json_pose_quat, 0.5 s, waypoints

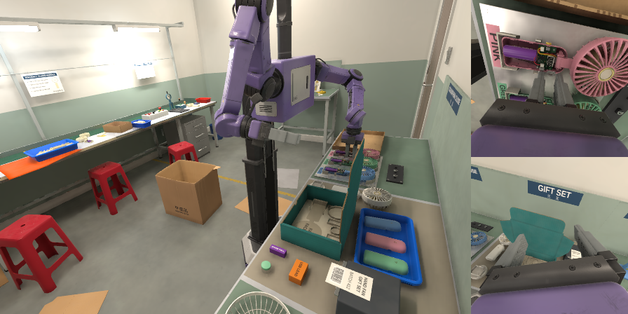R 309 -439 342, 94 27 -21, 33 -88 34, 94. L 323 190 31, -1 0 -100, 100 7 -1, 22. Base. Camera 574 -992 574, -61 68 -41, 77 63 -11
{"right": {"position": [0.309, -0.439, 0.342], "rotation": [0.024, 0.740, 0.243, 0.626], "gripper": 0.094}, "left": {"position": [0.323, 0.190, 0.031], "rotation": [0.001, -0.683, -0.731, 0.003], "gripper": 0.022}, "base": [0.000, 0.000, 0.000]}

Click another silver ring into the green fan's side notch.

{"left": {"position": [0.367, 0.166, 0.081], "rotation": [0.001, -0.683, -0.731, 0.002]}}
